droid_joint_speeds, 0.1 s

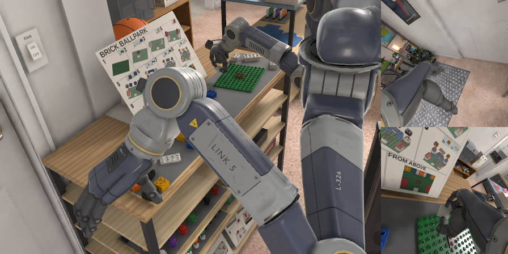R joints 70 24 -41 86 4 -69 19, 452 -516 50, 0 -1 -100, 69 -72 0, 16, tips 17 25 107, 18 67 108, 6 45 64, -10 42 58, -22 41 52. L joints 85 71 -61 119 53 -102 49, 402 410 296, 0 0 -100, -82 -57 0, 96, tips 15 12 123, 21 -106 124, 4 -106 125, -13 -107 122, -28 -104 102. Torso joints 687. Base. Camera 144 747 755, 27 -75 -60, -96 -28 -9

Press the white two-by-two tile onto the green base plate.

[-0.20, 0.01, 0.10, -0.05, -0.46, -0.21, 0.77, 0.99, 0.000, 0.000, 0.000, 0.000, 0.000, 0.000, 0.000, 0.000, 0.000, 0.000, 0.000, 0.000, 0.000, 0.000, 0.000, 0.00, 0.00, 0.00, 0.00, 0.00, 0.00, 0.00, 0.00, 0.000, 0.000, 0.000, 0.000, 0.000, 0.000, 0.000, 0.000, 0.000, 0.000, 0.000, 0.000, 0.000, 0.000, 0.000, 0.000, 0.000, 0.000, 0.00]
